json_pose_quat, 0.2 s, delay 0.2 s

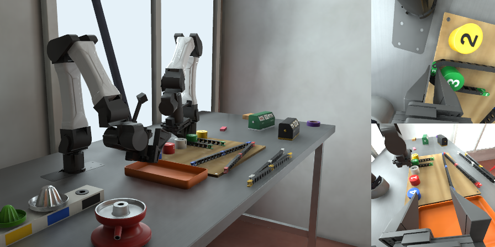R 261 -128 105, 5 93 -36, 99 -1 13, 75. L 125 179 14, -3 18 -98, 100 9 -1, 16. Camera 1040 -1027 388, -59 78 -20, 80 60 1
{"right": {"position": [0.261, -0.128, 0.105], "rotation": [0.359, -0.560, -0.606, -0.437], "gripper": 0.075}, "left": {"position": [0.125, 0.179, 0.014], "rotation": [0.070, -0.672, -0.735, -0.056], "gripper": 0.016}}

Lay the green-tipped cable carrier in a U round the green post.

{"right": {"position": [0.275, -0.149, 0.108], "rotation": [0.252, -0.514, -0.678, -0.461]}, "left": {"position": [0.125, 0.179, 0.017], "rotation": [0.069, -0.672, -0.735, -0.058]}}
